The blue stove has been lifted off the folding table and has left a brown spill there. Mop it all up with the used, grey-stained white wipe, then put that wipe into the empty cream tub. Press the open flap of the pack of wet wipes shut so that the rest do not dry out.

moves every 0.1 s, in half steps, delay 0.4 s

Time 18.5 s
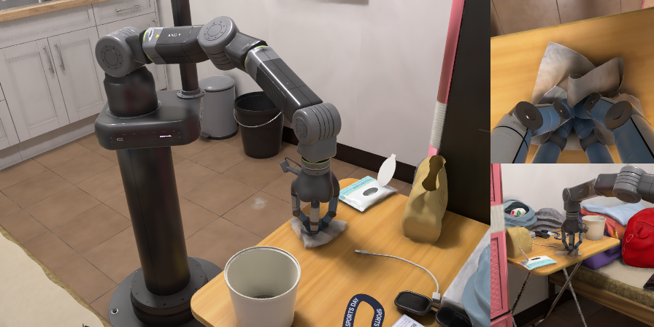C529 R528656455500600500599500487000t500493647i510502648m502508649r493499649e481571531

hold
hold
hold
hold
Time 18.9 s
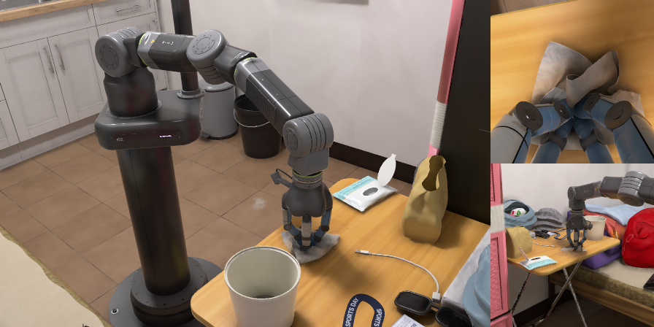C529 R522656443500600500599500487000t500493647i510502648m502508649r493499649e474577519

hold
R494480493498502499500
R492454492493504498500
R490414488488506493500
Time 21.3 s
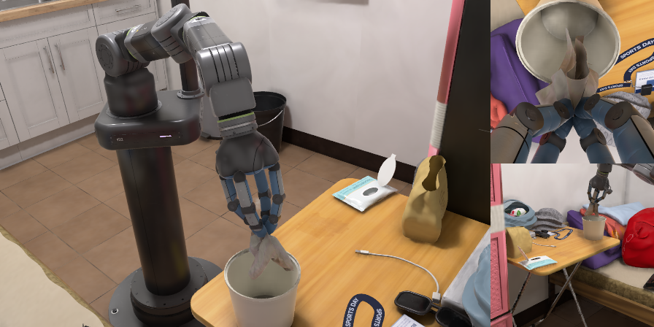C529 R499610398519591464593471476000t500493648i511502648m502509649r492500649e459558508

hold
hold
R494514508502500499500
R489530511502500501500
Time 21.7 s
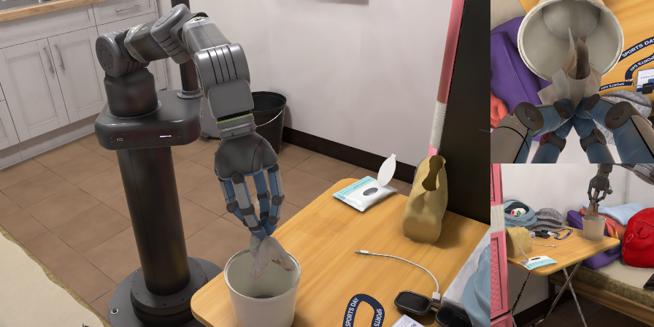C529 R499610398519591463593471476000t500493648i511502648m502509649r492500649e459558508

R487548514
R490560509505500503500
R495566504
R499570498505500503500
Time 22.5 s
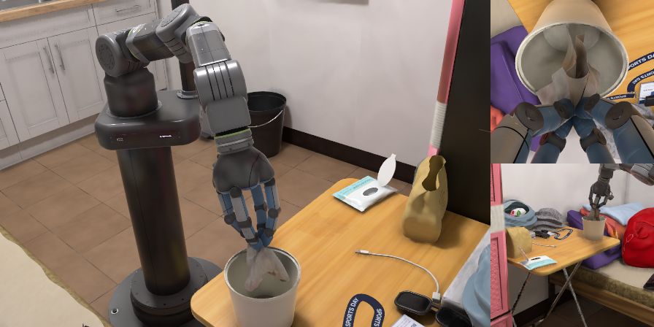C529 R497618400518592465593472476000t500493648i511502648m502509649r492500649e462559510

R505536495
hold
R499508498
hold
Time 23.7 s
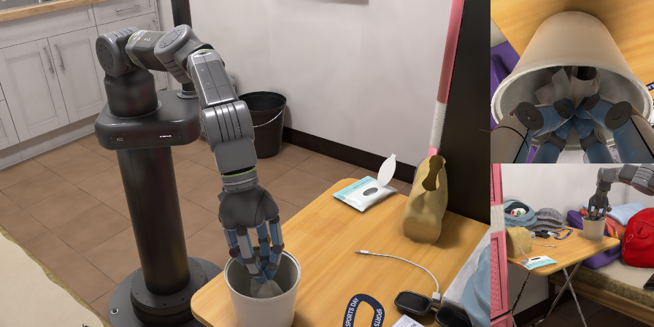C529 R498633398517593468593474475000t500493648i511502648m502509649r492500649e460569505

Rt500487500m499515501r486501500
Rt500494500i506500501m500507501r494500500
Rt500499500m500502500
Rm500499500
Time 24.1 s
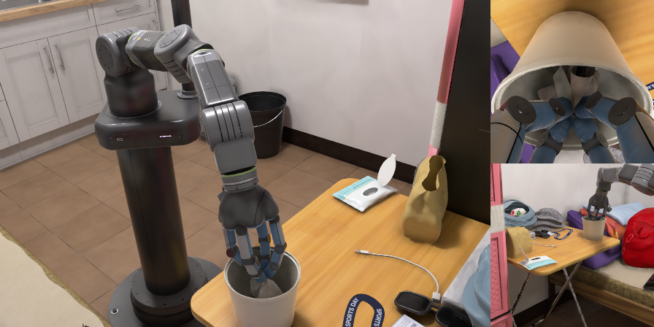C529 R498633398517593468593474475008t500487646i513501646m500511646r488499646e460569506

Rr501500500
hold
hold
R500476500t500505500i494500500m500495500r505500500
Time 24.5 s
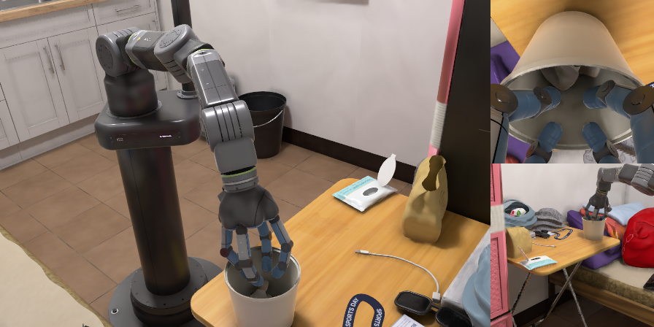C529 R498633398517593468593474475034t500475647i524500647m500525647r475500647e460569506

R502452501502498499500t500511500i489500500m500490500r511500500
R514420515t500503499i494500498m500495498r506500498
R528410534504496499500t500511495i483500492m500483492r518500492
R553426564504496499500t500503500i496500500m500497500r503500500
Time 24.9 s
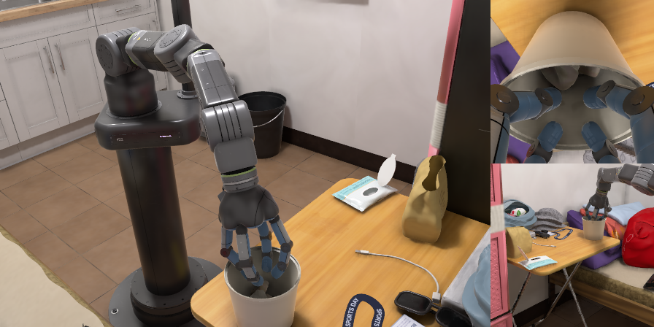C529 R498633398517593468593474475032t500476646i524500647m500524646r476500647e460569506

R570454588504494499500t500501501i499500502r501500502
R586482607504494499500t500499503m500502504
R590498614504494499500t500505497i491500495m500492496r509500495
R593504617t500501500i500500501m500499500r500500501
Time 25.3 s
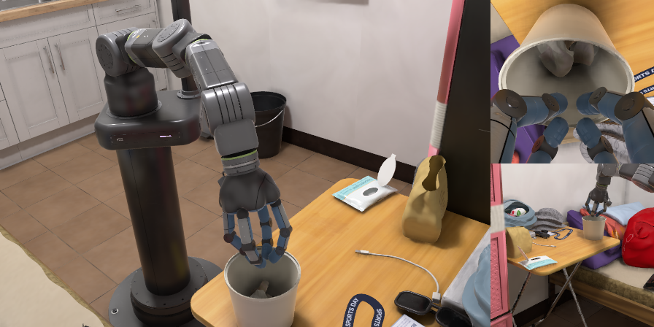C529 R500624400518593469593474476015t500484645i514500645m500515644r486500645e460565506

R593506617504496499500t500504498i493500497m500493497r507500497e548466590
R595506617504494499500t500503498i494500497m500494497r506500497
R593508617504494499500t500499501i500500499m501500500r501500500
R595508617504494499500t500498502i504500502m500503502r496500502
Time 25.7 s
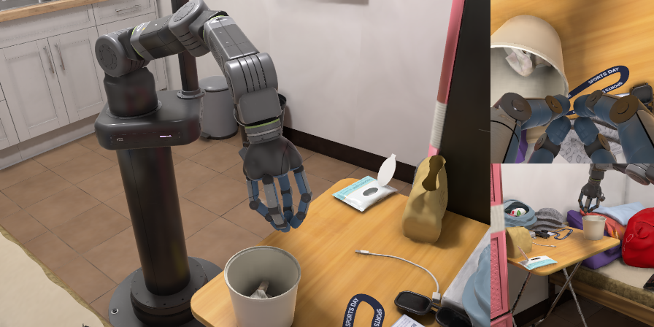C529 R512618414519594471594474478009t500487646i511500646m500512646r488500646e469557519

R593506617504494499500
R593506617
R595506617504494499500
R595506617i501500500
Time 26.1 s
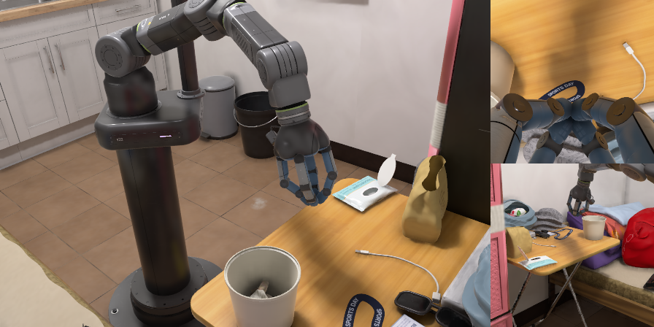C529 R526619432521594473594473480005t500489645i509500644m500510645r491500645e476552533

R595506617504494499500
R595506617503494497500
R593506617503494497500
R593508617503494497500
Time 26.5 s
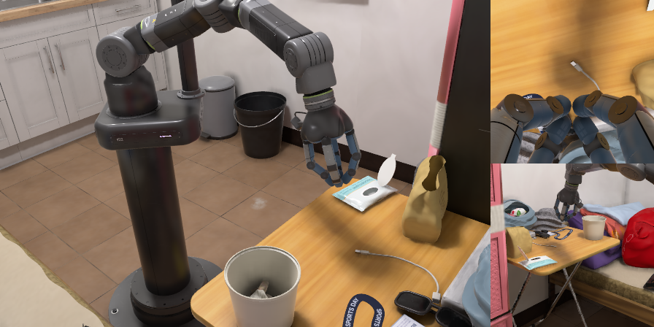C529 R541620451522594475595473482009t500487647i512500646m500512647r488500646e481551545

R593508617504494499500
R595508617504494499500
R595508617504496499500
R595508617504496499500
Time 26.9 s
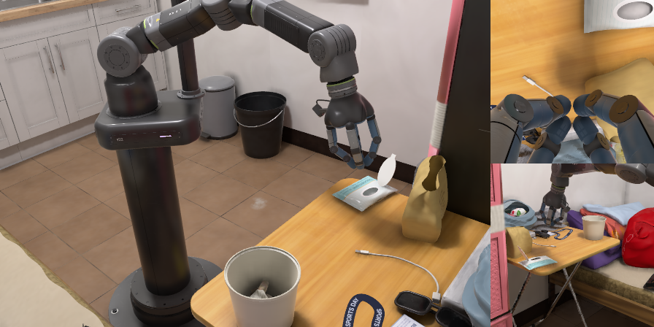C529 R555621469524594477595472485009t500487647i513500646m500512647r488500646e484552554

R592512614504496499500
R588530600504494499500
R579548582503496497500
R560560552501496496500
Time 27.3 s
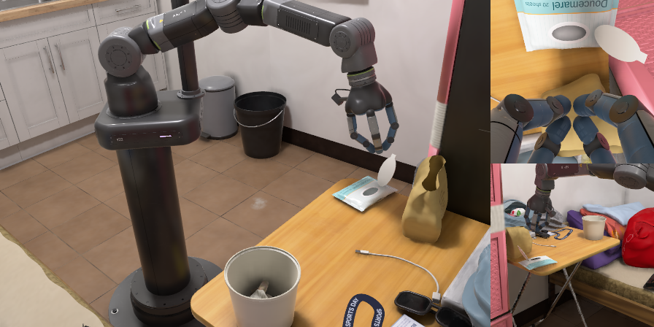C529 R570622487525595480595472487009t500487647i513500646m500512647r488500646e486556560

R541558528500498494500
R524540510
hold
R504508501
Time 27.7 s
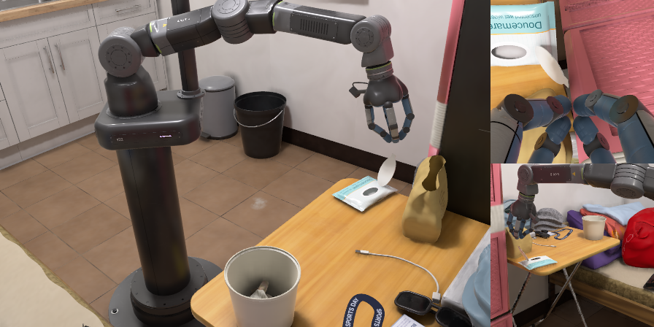C529 R584626503526595482595472489009t500487647i513500646m500512647r488500646e488564560

hold
hold
hold
R495520495501500502500
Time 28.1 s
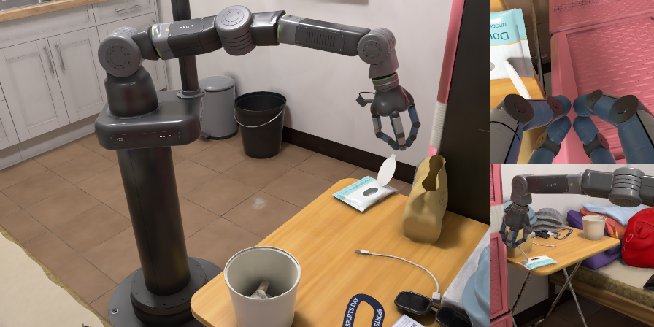C529 R589633507528594482595470489009t500487647i513500646m500512647r488500646e489570558

R487538489501500504500
R468542476503500510500
R452528461504500513500
R438512449507500517500
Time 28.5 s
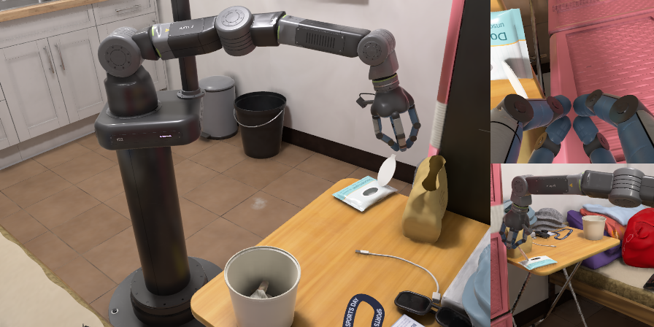C529 R589633507528594482595469490009t500487647i513500646m500512647r488500646e489570558

R431502445507500517500
R430502441507500517500
R432506442504500515500
R438518441504500515500
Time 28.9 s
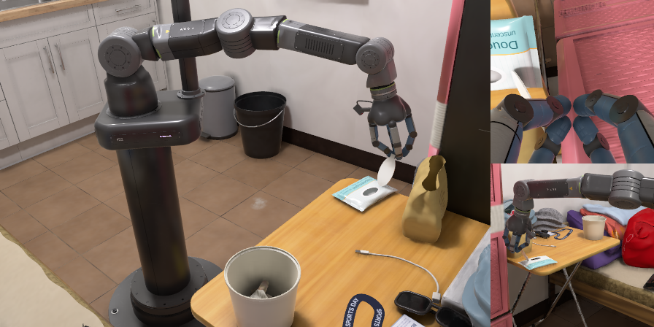C529 R586639504525595483596473489009t500487647i513500646m500512647r487500646e489572557

R445526443504500513500
R454536448503500512500
R462542454503500510500
R473548470
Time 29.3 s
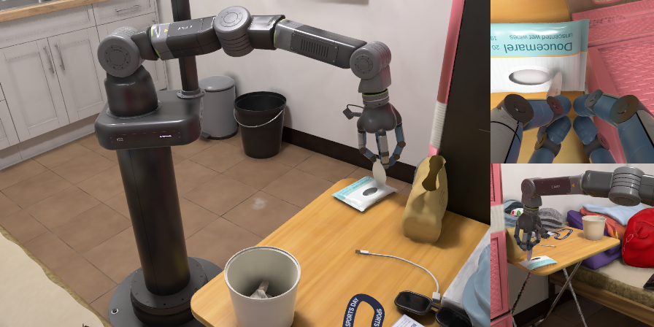C529 R575639495517598486598482489009t500487647i513500646m500512647r487500647e489569554

R484550481
R492546494
R497540497
R499532498
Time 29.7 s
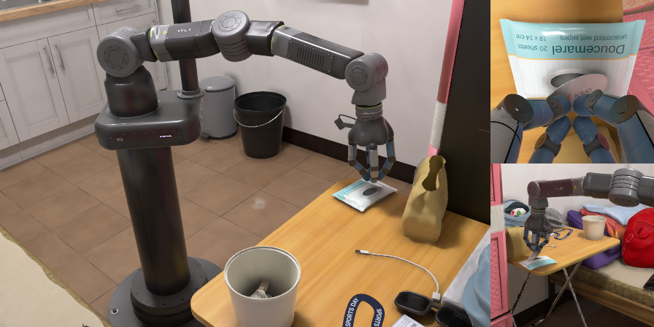C529 R567644487510599488599489488009t500487647i513500646m500512647r487500647e488572549

R500530500
R500528500
Rt500497501
Rt500496502i502500502
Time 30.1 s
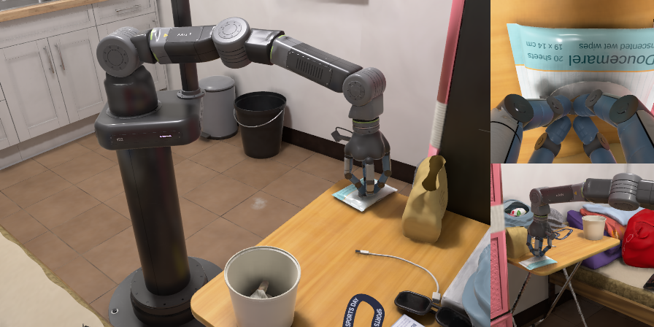C529 R565651485509599489599490488009t500488646i513500646m500512647r487500647e488575547

Rt500496503
Rt500495504i504499503m500501500
hold
R500520500t500490504i508499503m500504500r496500500
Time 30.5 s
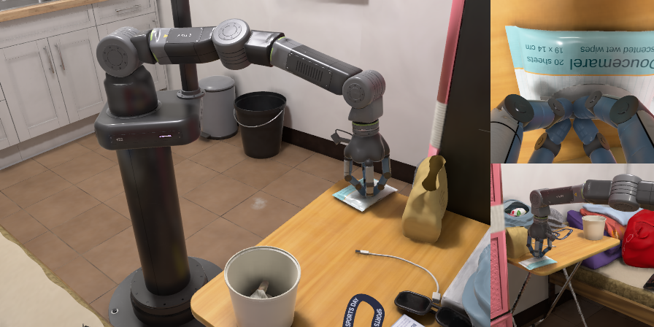C529 R565652485508599489599490489007t500490645i511500645m500512647r487500647e488576547

R500504500t500483504i516499503m500509500r491500500
R500480500t500475503i524499502m500514500r486500500
R495444504t500468502i532499501m500517500r482500500
R490410507t500468500i531500499m500516500r484500500
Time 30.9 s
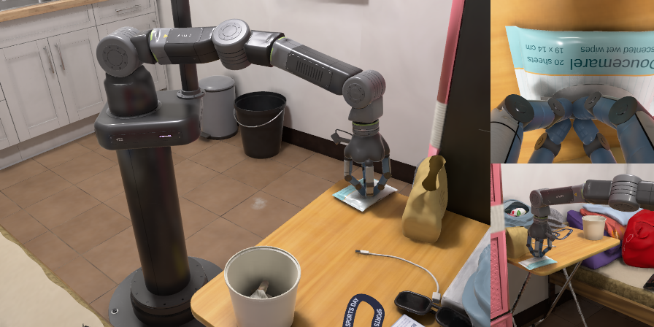C529 R565652485508599489599490489007t500490645i511501645m500513647r487500647e488576547

R477386515t500490499i510500499
R464384520t500504499i498501500
R450390529t500510500i492500501
R443402533t500507500e482402571
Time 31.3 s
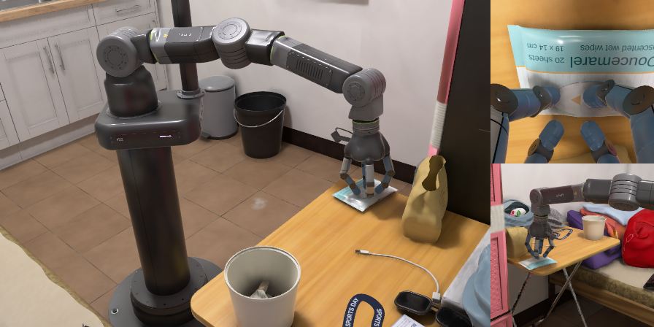C529 R564650485508599489599490488041t500468648i530500647m500525646r475500646e488575547

R445422532i497500500
R454444527
R469466517
hold
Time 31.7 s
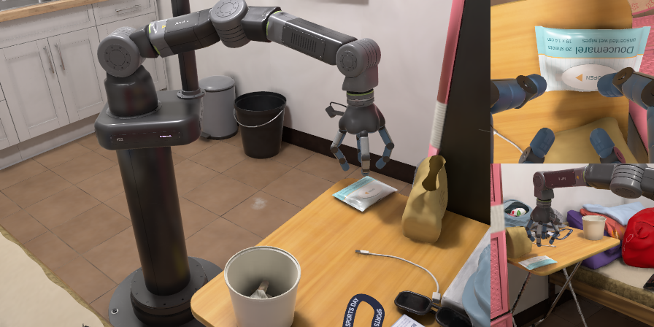C529 R560633487509599489599490488058t500461646i539500646m500535646r465500646e487562556

hold
hold
hold
hold
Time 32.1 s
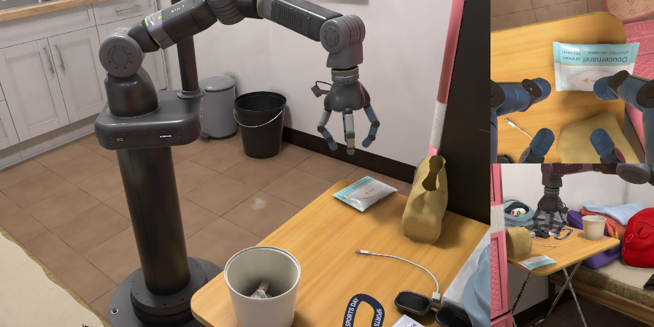C529 R553622492509599489599490488056t500464646i536500646m500536646r465500646e484550565

hold
hold
hold
hold
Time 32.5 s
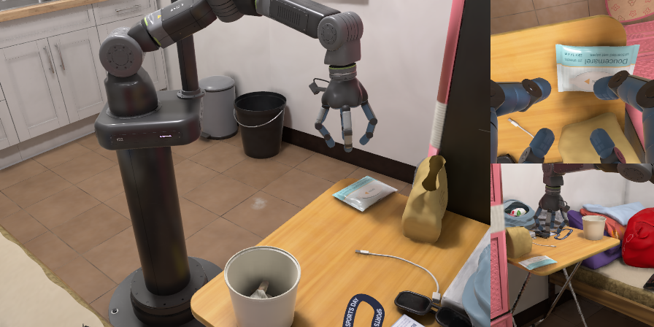C529 R552621492509599489599490488056t500464646i536500646m500536646r465500646e484549565

hold
hold
hold
hold
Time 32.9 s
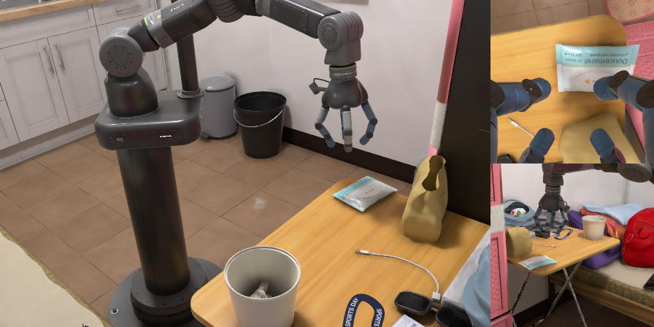C529 R552621492509599489599490488056t500464646i536500646m500536646r465500646e484549565

hold
hold
hold
hold
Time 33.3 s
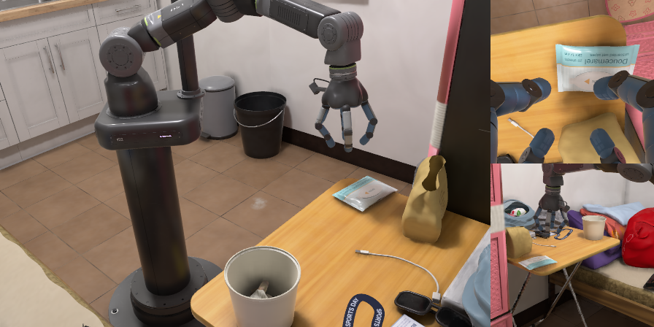C529 R552621492509599489599490488056t500464646i536500646m500536646r465500646e484549565

hold
hold
hold
hold
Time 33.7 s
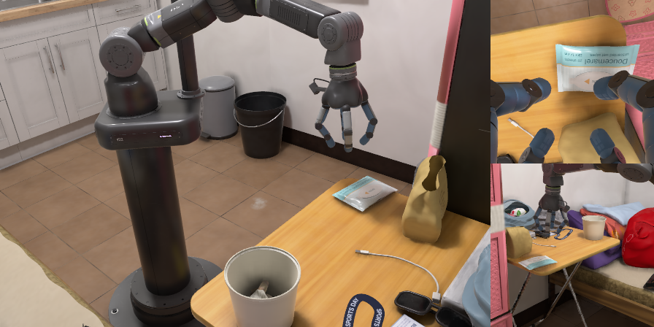C529 R552621492509599489599490488056t500464646i536500646m500536646r465500646e484549565

done
